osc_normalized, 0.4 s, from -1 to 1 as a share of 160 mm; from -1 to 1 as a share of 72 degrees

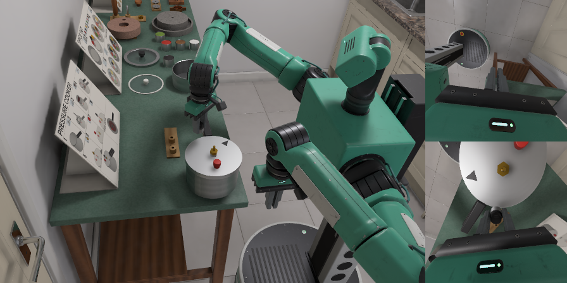R 482 -167 1041, 0 -1 -100, 68 73 -1, 27. L 354 250 1143, -1 0 -100, 100 4 -1, 5. Camera 622 800 1874, -14 -72 -68, -99 14 6

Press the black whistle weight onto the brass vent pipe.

[-0.209, 0.413, 0.083, 0.002, 0.006, 0.006, 1.00, 0.000, 0.005, -0.001, 0.000, 0.000, 0.000, 0.87]
